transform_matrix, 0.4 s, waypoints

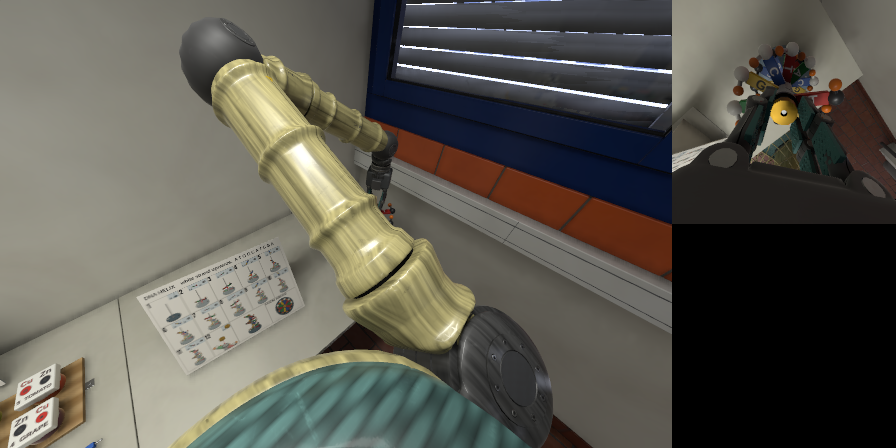R 520 -625 308, 1 0 -100, -88 -48 0, 31. Base. Head -42 43. Camera 112 -57 837, 54 -49 -68, -67 -74 0
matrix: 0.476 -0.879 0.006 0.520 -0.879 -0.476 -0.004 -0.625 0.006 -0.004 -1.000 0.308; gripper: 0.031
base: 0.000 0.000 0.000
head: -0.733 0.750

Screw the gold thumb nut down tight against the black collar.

matrix: 0.363 -0.932 0.006 0.520 -0.932 -0.363 -0.001 -0.625 0.003 -0.005 -1.000 0.307; gripper: 0.000
